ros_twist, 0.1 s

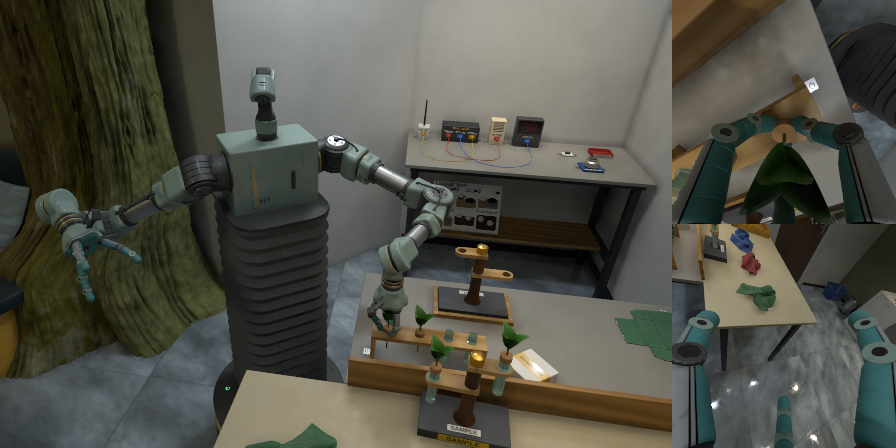R 288 -506 354, 83 34 -45, 34 -94 -6, 142, tips 0 -82 147, 71 41 147, -71 41 147. L 497 178 107, 0 0 -100, -58 -82 0, 21, tips 0 19 146, 16 -9 146, -16 -9 146. Base. Camera 1378 -423 1058, -78 38 -50, 43 90 2

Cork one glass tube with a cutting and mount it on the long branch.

right_twist: {linear: {x: 0.000, y: 0.000, z: 0.000}, angular: {x: 0.00, y: 0.00, z: 0.00}}
right_gripper: {position: 0.142}
right_thumb: {thumb_x: 0.000, thumb_y: 0.000, thumb_z: 0.000}
right_index: {index_x: 0.000, index_y: 0.000, index_z: 0.000}
right_middle: {middle_x: 0.000, middle_y: 0.000, middle_z: 0.000}
left_twist: {linear: {x: 0.000, y: 0.000, z: 0.000}, angular: {x: 0.00, y: 0.00, z: 0.00}}
left_gripper: {position: 0.005}
left_thumb: {thumb_x: 0.000, thumb_y: 0.000, thumb_z: 0.000}
left_index: {index_x: 0.000, index_y: 0.000, index_z: 0.000}
left_middle: {middle_x: 0.000, middle_y: 0.000, middle_z: 0.000}
cmd_vel: {linear: {x: 0.000, y: 0.000}, angular: {z: 0.00}}
